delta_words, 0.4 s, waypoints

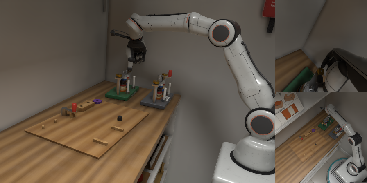R -14 300 1289, 0 100 1, 7 -1 100, 17, tips 23 38 154, 24 91 157, 9 61 93, -14 58 83, -31 58 76. Base. Camera 1276, 3 31 95, 100 -9 0

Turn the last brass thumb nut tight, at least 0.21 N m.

R down 1 ccw 4 open 1t500500500i499502500m499500511r500498506l501498507 B500500500
